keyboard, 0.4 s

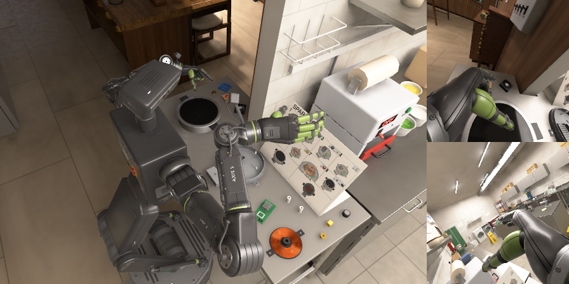R 255 590 611, 72 15 68, 67 -39 -63, 96, tips 15 -12 123, 21 106 124, 4 106 125, -13 107 122, -28 104 102. L -30 1033 1270, 59 56 -59, -70 -2 -72, 72, tips 15 12 123, 15 -106 124, 6 -44 74, -10 -40 66, -21 -39 60. Base. Camera 1205, 2 76 65, 100 -2 0

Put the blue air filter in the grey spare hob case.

L> a6 w5 i1 x1
